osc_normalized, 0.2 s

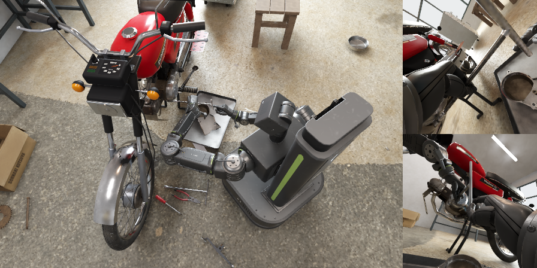R 531 -14 174, 60 75 -28, 42 0 91, 0, tips 28 66 79, 23 96 101, 5 34 54, -8 31 50, -18 31 46. L 618 83 256, 42 -1 -91, -67 67 -32, 0, tips 8 -39 103, 16 -34 102, 5 -39 52, -8 -36 47, -19 -35 43. Base. Camera -214 489 1551, 42 -22 -88, -57 -81 -7

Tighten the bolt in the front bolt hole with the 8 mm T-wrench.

[0.000, 0.000, 0.000, 0.000, 0.000, 0.000, 1.00, 0.000, 0.000, 0.000, 0.001, -0.016, 0.007, 0.000, 0.000, 0.000, 0.000, 0.000, 0.000, 0.000, 0.000, 0.000, 0.000, 0.000, 0.000, 0.000, 0.000, 0.000, 1.00, 0.000, 0.000, 0.000, 0.000, 0.000, 0.000, 0.000, 0.000, 0.000, 0.000, 0.000, 0.000, 0.000, 0.000, 0.000, 0.000, 0.000, 0.000]
